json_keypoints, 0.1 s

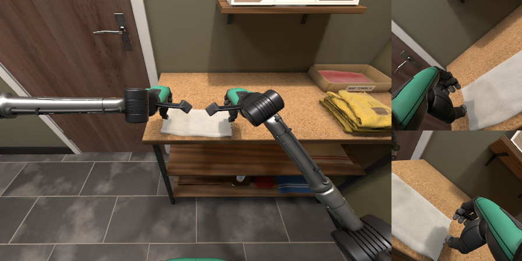R 579 -116 889, 32 2 -95, 95 6 32, 35, tips 15 21 124, 21 72 125, 4 72 125, -12 72 121, -28 75 109. L 591 100 890, 33 -2 -94, -94 7 -33, 35, tips 15 -22 124, 21 -71 125, 4 -72 125, -12 -73 121, -27 -74 109. Base. Head 0 38. Camera 158 0 1256, 68 0 -74, 0 -100 0
{"right": {"points": [540.8, -117.5, 1002.5, 553.2, -117.1, 880.0, 605.5, -114.0, 897.8], "thumb": [15.5, 21.3, 124.1], "index": [21.0, 71.6, 125.5], "middle": [4.1, 71.6, 124.9], "ring": [-12.1, 71.9, 121.5], "little": [-27.9, 74.6, 109.2]}, "left": {"points": [551.1, 102.4, 1003.4, 565.2, 101.4, 881.1, 617.1, 97.7, 899.5], "thumb": [15.1, -21.7, 123.9], "index": [21.0, -71.5, 125.0], "middle": [3.6, -72.2, 124.9], "ring": [-12.4, -72.8, 121.5], "little": [-27.3, -74.4, 108.8]}, "base": [0.0, 0.0, 0.000], "head": [0.000, 0.661]}

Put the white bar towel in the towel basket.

{"right": {"points": [513.9, -116.8, 993.6, 525.0, -117.4, 870.9, 577.9, -114.0, 888.3], "thumb": [15.4, 20.5, 124.3], "index": [20.9, 72.3, 125.5], "ring": [-12.3, 71.4, 121.4], "little": [-27.9, 74.5, 109.0]}, "left": {"points": [523.2, 101.4, 993.6, 536.4, 100.7, 871.2, 588.3, 96.9, 889.3], "thumb": [15.2, -21.0, 123.9], "index": [21.0, -71.4, 125.0], "middle": [4.1, -72.3, 125.0], "ring": [-12.8, -72.4, 121.9], "little": [-27.2, -74.5, 108.8]}, "base": [-0.1, 0.0, 0.000]}
